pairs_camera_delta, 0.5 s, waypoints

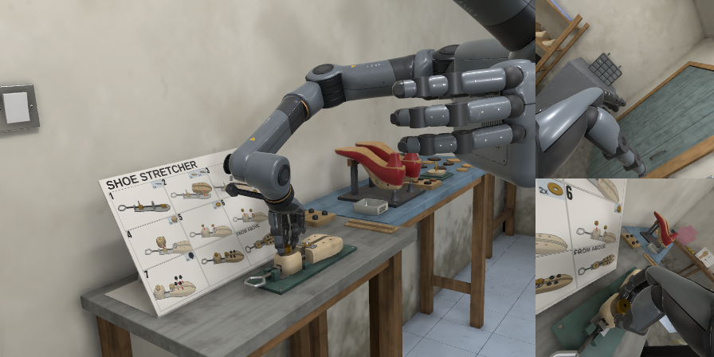R 38 152 1125, 6 97 22, 38 -22 90, 28, tips 16 25 123, 26 70 124, 6 70 125, -13 40 67. L 146 -77 469, -88 1 47, 45 -23 86, 96, tips 17 13 122, 29 -106 123, 6 -107 125, -18 -107 121. Base. Camera 465, -6 -97 -22

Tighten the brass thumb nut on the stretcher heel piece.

R: position x=+1 y=+0 z=-2 rotation rx=-3.3 ry=-52.2 rz=-11.9 grip=-10 thumb thumb_x=+1 thumb_y=+7 thumb_z=+0 index index_x=-1 index_y=-8 index_z=+0 middle middle_x=+0 middle_y=-9 middle_z=-1 ring ring_x=+0 ring_y=+0 ring_z=-1 | L: position x=+0 y=+0 z=+0 middle middle_x=+0 middle_y=+0 middle_z=+0 | base forward=+0 left=+0 turn_left=+0.0
